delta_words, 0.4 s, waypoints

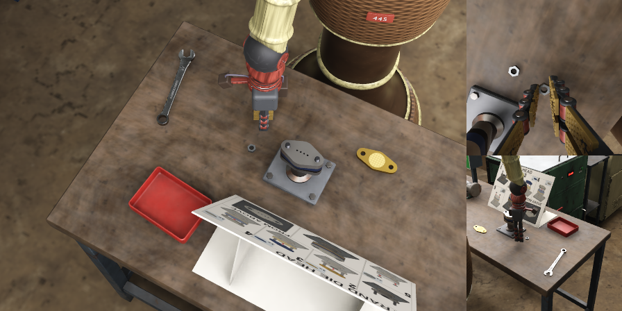R 37 1309 690, 0 100 1, 0 -1 100, 16. Camera 1356, -2 91 42, 100 2 0

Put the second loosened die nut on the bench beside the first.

R down 25 away 1 cw 3 close 10
